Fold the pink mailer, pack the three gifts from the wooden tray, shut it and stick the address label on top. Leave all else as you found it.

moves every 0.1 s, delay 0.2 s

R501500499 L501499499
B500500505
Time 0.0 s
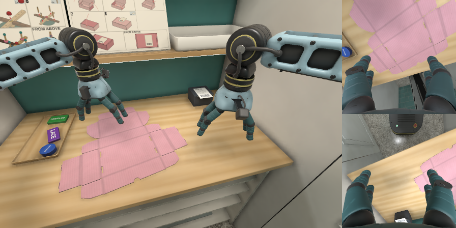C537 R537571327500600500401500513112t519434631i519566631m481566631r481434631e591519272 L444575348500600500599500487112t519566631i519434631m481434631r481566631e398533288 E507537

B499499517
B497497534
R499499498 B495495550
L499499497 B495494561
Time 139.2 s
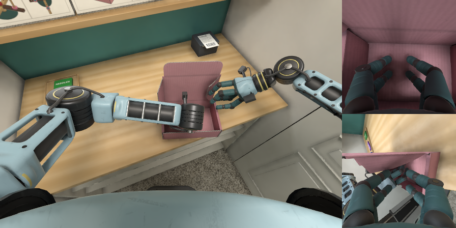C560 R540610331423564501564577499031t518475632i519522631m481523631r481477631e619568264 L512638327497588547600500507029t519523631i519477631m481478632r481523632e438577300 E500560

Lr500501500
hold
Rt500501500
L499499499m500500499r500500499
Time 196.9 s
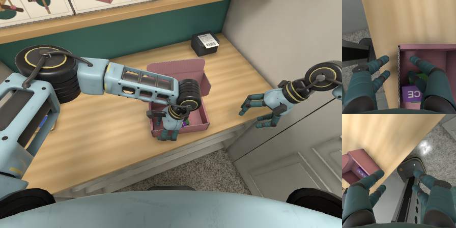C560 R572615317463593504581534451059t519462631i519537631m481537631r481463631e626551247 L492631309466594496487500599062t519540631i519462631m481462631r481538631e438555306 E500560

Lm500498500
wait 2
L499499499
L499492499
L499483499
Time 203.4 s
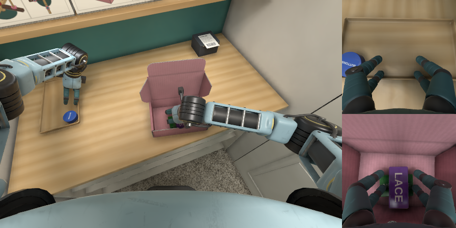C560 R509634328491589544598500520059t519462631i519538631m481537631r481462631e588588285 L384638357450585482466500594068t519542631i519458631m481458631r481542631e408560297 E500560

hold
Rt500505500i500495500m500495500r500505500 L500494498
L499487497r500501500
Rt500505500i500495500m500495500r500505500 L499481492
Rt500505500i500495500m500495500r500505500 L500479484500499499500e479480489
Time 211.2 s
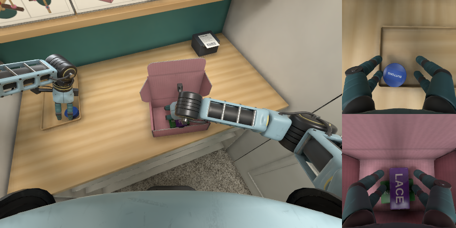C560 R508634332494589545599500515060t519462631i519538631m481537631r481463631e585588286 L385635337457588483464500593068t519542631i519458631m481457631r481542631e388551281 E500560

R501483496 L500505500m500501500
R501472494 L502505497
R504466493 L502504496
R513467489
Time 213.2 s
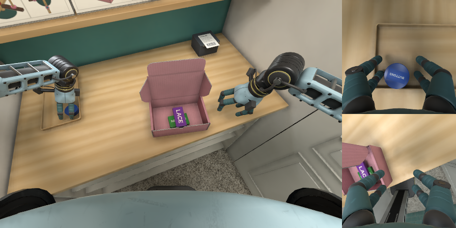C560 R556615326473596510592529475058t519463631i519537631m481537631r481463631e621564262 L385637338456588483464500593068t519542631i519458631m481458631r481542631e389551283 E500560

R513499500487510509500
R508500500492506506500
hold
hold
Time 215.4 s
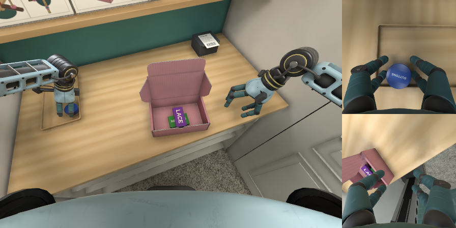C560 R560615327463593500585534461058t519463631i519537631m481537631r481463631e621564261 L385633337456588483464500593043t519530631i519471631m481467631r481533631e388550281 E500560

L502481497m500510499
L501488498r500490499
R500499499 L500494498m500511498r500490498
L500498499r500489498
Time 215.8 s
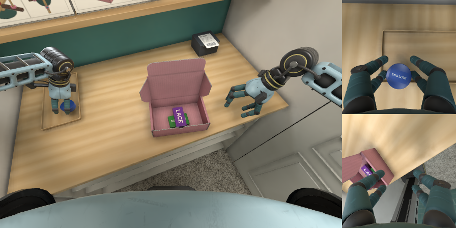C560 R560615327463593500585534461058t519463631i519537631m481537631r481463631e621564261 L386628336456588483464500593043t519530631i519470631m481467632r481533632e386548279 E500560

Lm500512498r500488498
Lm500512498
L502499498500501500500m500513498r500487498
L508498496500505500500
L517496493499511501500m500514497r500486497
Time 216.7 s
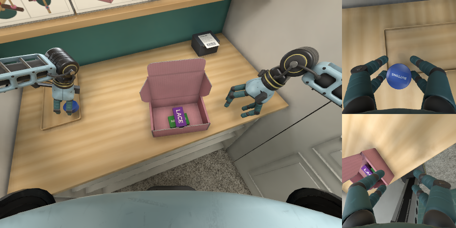C560 R560615327463593500585534461058t519463631i519537631m481537631r481463631e621564261 L396625333451587492487502599043t519530631i519470631m481467631r481533631e385546278 E500560

L545491482496528502500e506493507
L545492482495528502500m500517497r500483497
L545492482495528502500m500517496
L545491482495528502500r500482496
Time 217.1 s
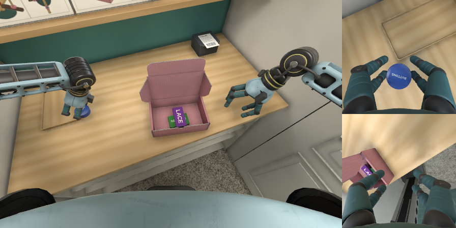C560 R560615327463593500585534461058t519463631i519537631m481537631r481463631e621564261 L413622327448585506522507597043t519530631i519470631m481467631r481533631e386544279 E500560

L545491482496528502500m500518496
L545491483496528502500r500481496
L544492483496528502500m500519496
L544492483496528501500r500480496e520491518
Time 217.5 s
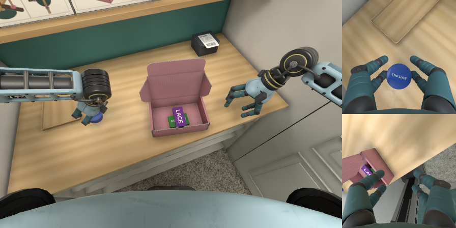C560 R560615327463593500585534461058t519463631i519537631m481537631r481463631e621564261 L429619321450584520554513583043t519530631i519470631m481468631r481533631e390543284 E500560

L544491483496528501500m500520496e521491518
L544491482496527502500m500520495r500479495
L544491482496528502500
L545492483496528502500m500521495r500478495
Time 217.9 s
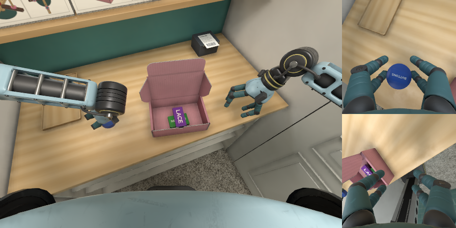C560 R560615327463593500585534461058t519463631i519537631m481537631r481463631e621564261 L445616315457584532579518559043t519530631i519470631m481468631r481533631e397540291 E500560

L549493486497526500500
L553495489497524498500m500522495r500477495
L556498495499519494500r500477494
L556501501500513491500r500476494
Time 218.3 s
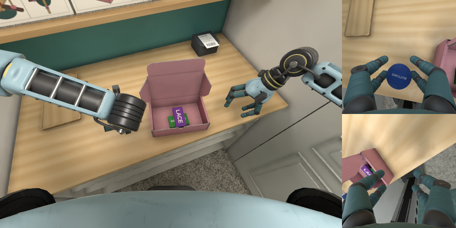C560 R560615327463593500585534461058t519463631i519537631m481537631r481463631e621564261 L461614311466585540592521533043t519530631i519470631m481468631r481533631e409539298 E500560

L556504505501509489500m500523494
L555505507501507489500r500475494e533508511
L554505509502506489500m500524494e530507510
L551504512502505489500r500475493e529507507
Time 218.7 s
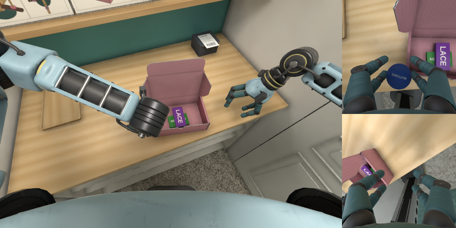C560 R560615327463593500585534461058t519463631i519537631m481537631r481463631e620564261 L481615313482588544597511520043t519530631i519470631m481468631r481532631e421541303 E500560

L543503518501503492500r500474493
L535504525501502495500m500525494
L529502531m500525493
L525502532m500526493r500473493
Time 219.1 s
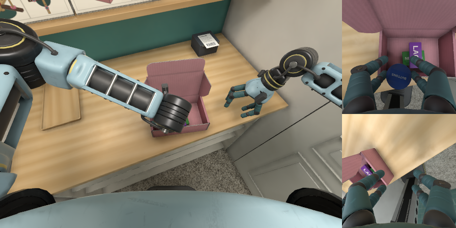C560 R560615327463593500585534461058t519463631i519537631m481537631r481463631e620564261 L498616319492588546599502515043t519530631i519470631m481468631r481532631e431543306 E500560

L520501528r500473492
L514501521r500472492
L507500513m500527493
hold
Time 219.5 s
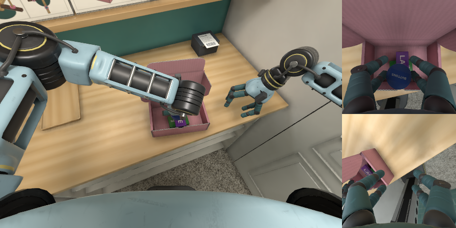C560 R560615327463593500585534461058t519463631i519537631m481537631r481463631e620564261 L506617328492588546599501514043t519530631i519470631m481468631r481532631e437545306 E500560

Lm500528492r500471491
hold
L499500499
Lm500529492r500470491
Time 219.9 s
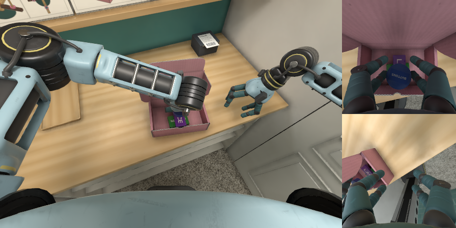C560 R560615327463593500585534461058t519463631i519537631m481537631r481463631e620564261 L507617330493588547599500515043t519530631i519470631m481468631r481532631e438545306 E500560

hold
Lm500530491
L498500499r500469490
hold
Lm500531491
Lr500468490
hold
Lm500532490
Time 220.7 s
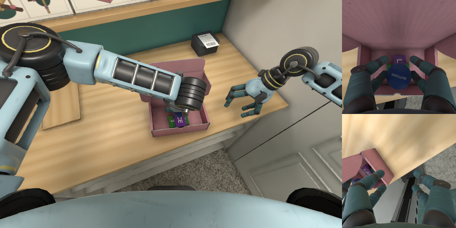C560 R560615327463593500585534461058t519463631i519537631m481537631r481463631e620564261 L507617330493588547599500515043t519530631i519470631m481468631r481532631e438545306 E500560

L499504499r500467489
L499512499
L499520499m500533490
L499525499m500533489r500466489
L499524499
L499520498m500534489r500466488
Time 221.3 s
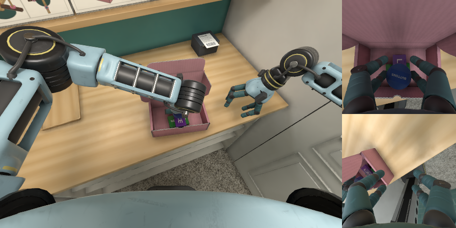C560 R560615327463593500585534461058t519463631i519537631m481537631r481463631e620564261 L507622330493588547599500515043t519530631i519470631m481468631r481532631e439549306 E500560

L499514498
L499509499r500465488
L499505499m500535488
hold
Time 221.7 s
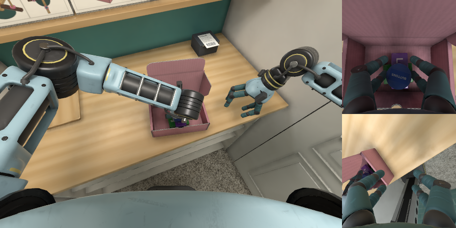C560 R560615327463593500585534461058t519463631i519537631m481537631r481463631e620564261 L507630330493588547599500515043t519530631i519470631m481468631r481532631e440552306 E500560

Lr500464487
L499500499m500536488
Lm500536487
hold
Lt500511500i500488500m500527492r500473492
Lt500513500i500487500m500524494r500476493
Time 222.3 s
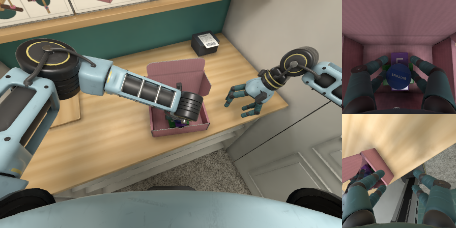C560 R560615327463593500585534461058t519463631i519537631m481537631r481463631e620564261 L507631330493588547599500515043t519530631i519470631m481468631r481532631e440552306 E500560

Lm500522494r500478494
Lm500520495r500480495
Lm500518496r500481495
Lm500516496r500483496
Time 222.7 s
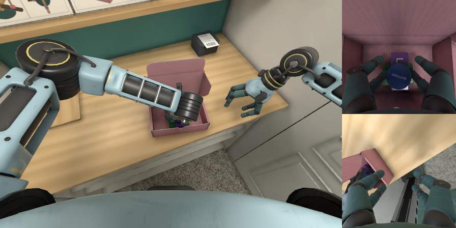C560 R560615327463593500585534461058t519463631i519537631m481537631r481463631e620564261 L507631330493588547599500515068t519543631i519458631m481467631r481532631e440552306 E500560

Lm500515496r500485496
Lm500513497r500487497
Lm500511498r500489497
Lm500510498r500491498
Lm500508499r500492499
Lm500506499r500494499
Lm500504499r500496499
Lm500502500r500497500
Lm500501500r500499500
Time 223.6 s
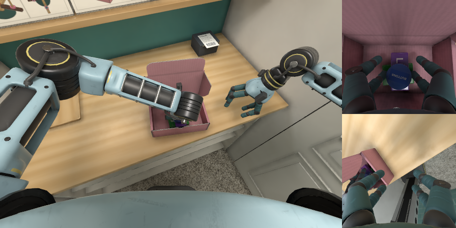C560 R560615327463593500585534461058t519463631i519537631m481537631r481463631e620564261 L507631330493588547599500515069t519543631i519458631m481467631r481534631e440552306 E500560

Lm500499500r500501500
Lm500498500r500502500
Lm500497500r500503500
Lm500495500r500505500
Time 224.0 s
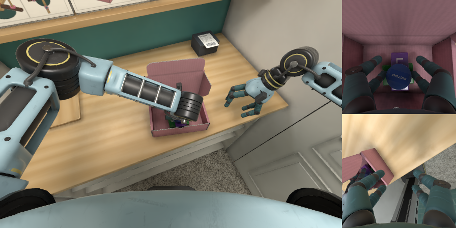C560 R560615327463593500585534461058t519463631i519537631m481537631r481463631e620564261 L507631330493588547599500515069t519543631i519458631m481465631r481535631e440552306 E500560

Lm500494500r500506500
Lm500495500r500505500
Lm500496500r500504500
hold
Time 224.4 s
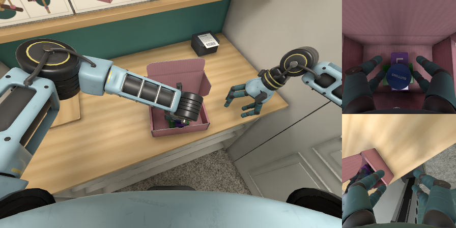C560 R560615327463593500585534461058t519463631i519537631m481537631r481463631e620564261 L507631330493588547599500515069t519543631i519458631m481460631r481540631e440552306 E500560

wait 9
R499498499 L499497499
R499492499e499492501 L499491499e500491500
R499482499e499482501 L499483499e500482500
R499474499e499474501 L499474499e501474500
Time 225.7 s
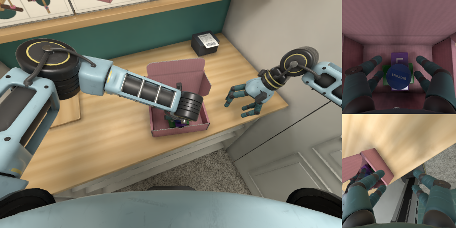C560 R560615327463593500585534461058t519463631i519537631m481537631r481463631e620563261 L507630330493588547599500515069t519543631i519458631m481458631r481542631e440552306 E500560

R499469498e500472501 L499470498e500471500
R499469498e500474501 L499469498e499472500
R499472499e500476501 L499473499e499475500
R499480499e499478501 L499480499e501479500
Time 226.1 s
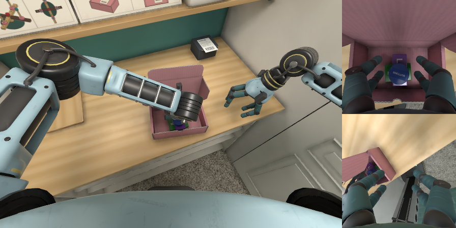C560 R560614327463593500585534461058t519463631i519537631m481537631r481463631e620563261 L507630330493588547599500515069t519543631i519458631m481458631r481542631e440552306 E500560

R499489499
R499496499 L499496499
hold
hold
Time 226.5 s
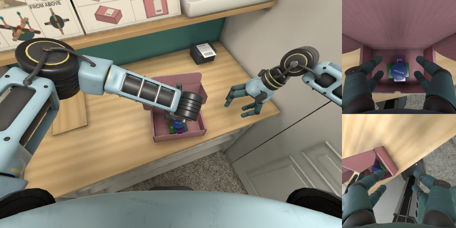C560 R560615327463593500585534461058t519463631i519537631m481537631r481463631e620564261 L507631330493588546599500515069t519543631i519458631m481458631r481542631e440553306 E500560

hold
hold
R496503500498506502500t500501500i500498500m500498500r500502500 L495492496500494497500t500495500i500505500m500505500r500494500
R494507501496513504500t500505500i500493500m500493500r500507500 L491485493500488493500
R491512503493521506500t500501500i500499500m500499500r500501500 L487476491501481490500t500495500i500505500m500505500
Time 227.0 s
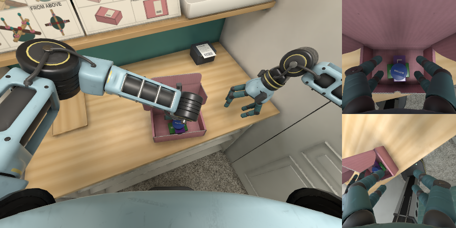C560 R560615327463593500585534460058t519463631i519537631m481537631r481463631e620564261 L507631330493588547599500515068t519543631i519458631m481458631r481542631e440552306 E500560

R489514503492525508500 L484471489501476488500t500495500i500505500m500505500r500495500
R488516504491528509500t500499500i500502500m500502500r500498500 L484466490502473487500t500495500i500505500m500505500r500495500
R488516504491529509500 L485464492502472486500t500495500i500505500m500505500r500495500
R488516504491529509500 L489462497502472486500t500495500i500505500m500505500r500495500
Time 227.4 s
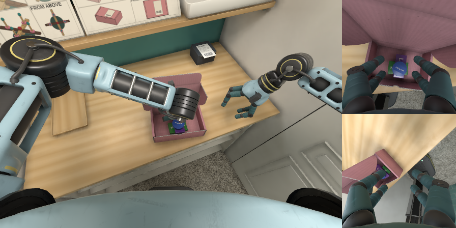C560 R556621328454589503566536434054t519465631i519535631m481535631r481465631e620566261 L502621327493589546590485542054t519535631i519465631m481464631r481535631e432550306 E500560

R488516504491529509500 L493461501501473486500t500495500i500505500m500505500r500495500
R487517504491529509500 L496459504501473487500t500495500i500505500m500505500r500495500
R487517504491529509500 L498459506501472487500t500495500i500505500m500505500r500495500
R487517504491529509500 L499458507501472487500t500495500i500505500m500505500r500496500
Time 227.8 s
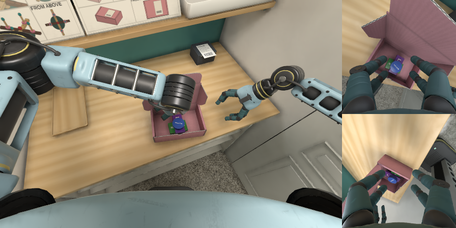C560 R553626330448585509538533413054t519465631i519535631m481535631r481465631e620568259 L499609326493589545570472566044t519530631i519469631m481469631r481530631e427547305 E500560

R486517504492528509500 L499459508501472486500t500495500i500505500m500505500r500495500
R482517504492526508500 L498462510502473486500t500495500i500505500m500505500r500496500
R480516505494522507500 L497468514502473486500t500495500i500505500m500505500r500496500
R481513504495517505500 L496479522502473487500t500495500i500505500m500505500r500496500
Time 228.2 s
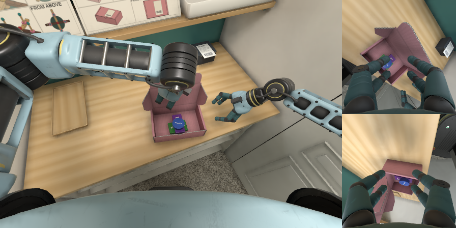C560 R548632333443580520501525403054t519465631i519535631m481535631r481465631e619571259 L499594329493590544538462584032t519523631i519475631m481475631r481525631e426544305 E500560

R484511503497512504500 L495490529501474487500t500495500i500505500m500505500r500496500
R490512502498507502500 L496499530501477489500t500495500i500505500m500505500r500496500
R495513500 L496502526502482491500t500495500i500505500m500505500r500496500
R498514499501500500500 L497502516502489494500t500495500i500505500m500505500r500496500
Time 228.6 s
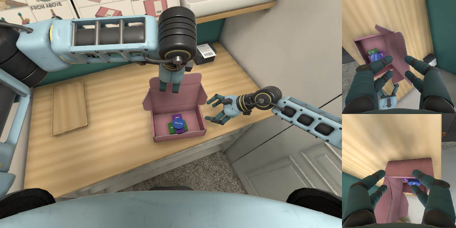C560 R542638335443578526479517404054t519465631i519535631m481535631r481465631e617576260 L498587339494590542498457590019t519516631i519482631m481481631r481520631e426544305 E500560

R498514499502497500500 Lt500495500i500505500m500505500r500496500
R497510501502491499500 Lt500495500i500505500m500505500r500496500
R496508502501485499500 Lt500495500i500505500m500505500r500496500
R495507504500483499500 Lt500495500i500505500m500505500r500496500
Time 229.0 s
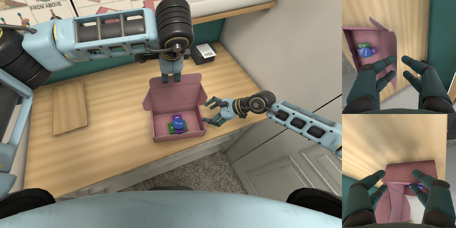C560 R541642335442577526481518404054t519465631i519535631m481534630r481465631e615578261 L498588344494590543486456589008t519511631i519487631m481486631r481516631e426545305 E500560

R495507505500483499500m500504502 Lt500496500i500505500m500505500r500496500
R495506505500485499500 Li500505500m500505500r500496500
R496507504500486498500m500505502 Li500505500m500505500r500496500
R496508502495489497500m500505502 Lr500496500
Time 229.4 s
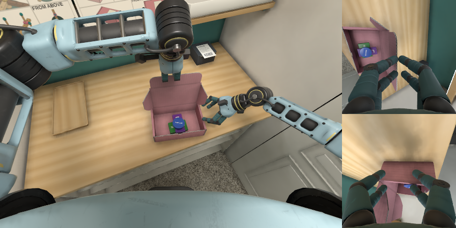C560 R539642336437577513500517401054t519465631i519535631m481533630r481465631e611581266 L498588344494590543487456589000t519506631i519492631m481492631r481511631e426545305 E500560

R497510502491492497500 Lm500502500r500496500
R498511501488496496500m500506502 Lr500495500
R499511500489498496500 Lt500495498i500507497m500505498r500496498
R499509498493499497500m500506502
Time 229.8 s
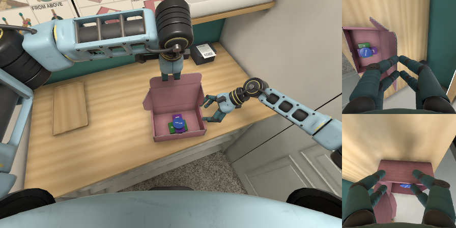C560 R538643337437577498512508401054t519465631i519535631m481533630r481465631e606583273 L498588344494590543487456589000t519506632i519493632m481494632r481508631e426545305 E500560

Rm500506503
R500508497m500505502 Li500507497m500506497r500496498
R500508497r500499501
Rm500506501
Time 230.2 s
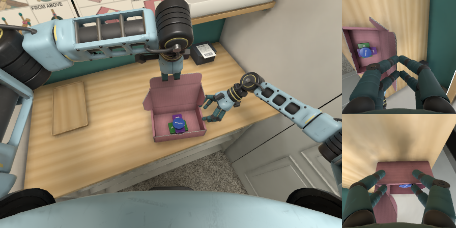C560 R538643337437577491514499401054t519465631i519535631m481534632r481465630e604583275 L498588344494590543487456589000t519506632i519493632m481495631r481508631e426545305 E500560

Lm500505498
Rm500507501
Rr500499501 L500500501
Lt500496498i500506497
Rm500507500
hold
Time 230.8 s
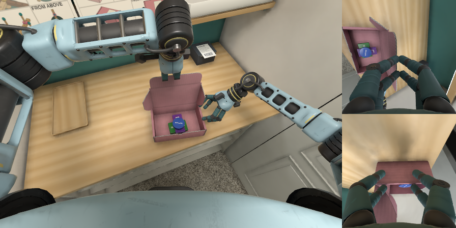C560 R538643337437577491514499401054t519465631i519535631m481534632r481465631e604583275 L498588344494590543487456589000t519506632i519493632m481496631r481508631e426545305 E500560

Lt500497498
Rm500507500 Lr500496498
Rr500498502
Rm500508501 L500502500i500505497
L500507500
L500512500t500497498m500504497
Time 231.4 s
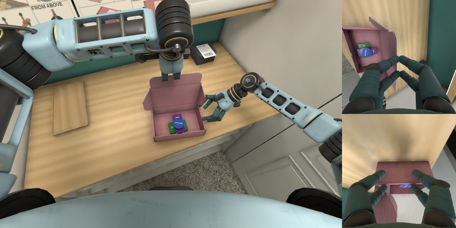C560 R538643337437578492513500401054t519465631i519535631m481535631r481465631e605583275 L498588344494590543487456589000t519506631i519494632m481496631r481508631e426545305 E500560

L500515499m500504498
L500513494e500503500
Rr500497501 L501509486t500498499e500501500
L502505480
